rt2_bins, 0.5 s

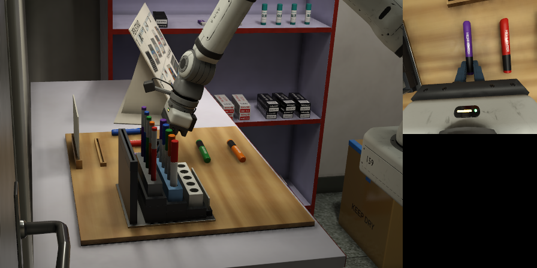R 560 -324 27, 34 -3 -94, -8 -100 0, 15. Base. Camera 865 1089 630, -26 -90 -36, -97 26 4

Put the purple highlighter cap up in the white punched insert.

0 127 134 146 162 129 95 255 128 128 128
